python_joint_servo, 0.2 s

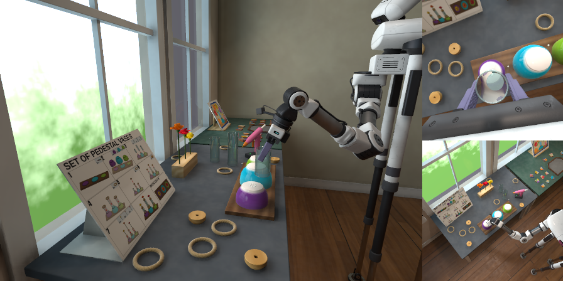R joints -94 60 45 84 -59 -101 -157, 577 542 978, 42 6 -90, 15 -99 0, 55. Torso joints 679. Base. Camera 362 1377 1255, 44 -86 -26, -89 -45 0
arm.servo_j([-1.633, 1.041, 0.784, 1.473, -1.024, -1.763, -2.746])
arm.gripper.move(0.055)
torso.move(0.679)
base.move(0.000, 0.000, 0.000)

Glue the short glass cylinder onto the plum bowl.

arm.servo_j([-1.646, 1.033, 0.783, 1.463, -1.008, -1.752, -2.737])
arm.gripper.move(0.046)
